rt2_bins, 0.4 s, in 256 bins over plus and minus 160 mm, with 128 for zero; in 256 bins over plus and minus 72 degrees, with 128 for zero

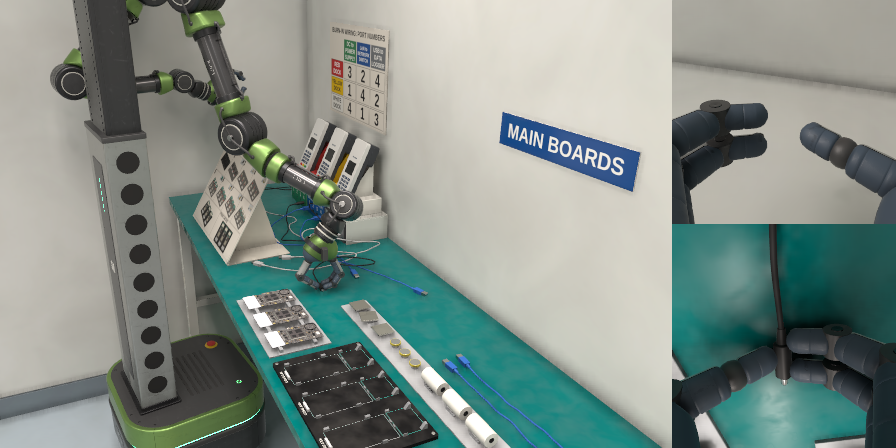R 231 -571 801, 0 0 -100, 97 -24 0, 6, tips 0 -13 128, 12 10 130, -12 10 130. L 391 230 1212, 98 3 19, 19 1 -98, 21, tips 0 19 129, 12 -19 130, -12 -18 131. Base. Camera -471 -1793 1557, 48 79 -38, 85 -52 0

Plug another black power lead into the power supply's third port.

0 128 128 151 128 128 128 255 128 127 129 128 128 128 128 128 128 128 128 128 128 128 128 212 128 128 128 128 128 128 128 128 128 128 128 128
